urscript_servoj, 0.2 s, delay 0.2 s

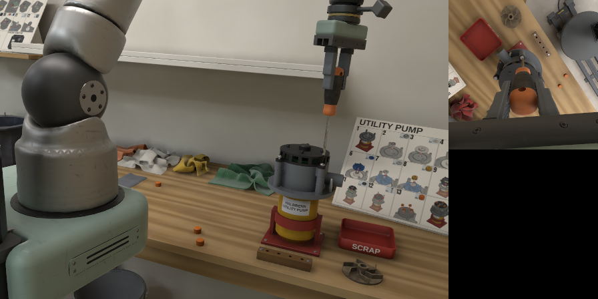R joints -3 28 -48 89 21 73 65, 486 -271 396, -2 0 -100, -92 38 2, 31. Torso joints 581. Base. Camera -325 -480 448, 84 48 -25, 51 -86 7
servoj([-0.0537, 0.4928, -0.8399, 1.5534, 0.3677, 1.2805, 1.1265])
rq_move(184)
set_torso([0.581])
set_base([0.000, 0.000, 0.0000])

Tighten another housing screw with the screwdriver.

servoj([0.0863, 0.4315, -0.6190, 1.5589, 0.2472, 1.2371, 0.2578])
rq_move(205)
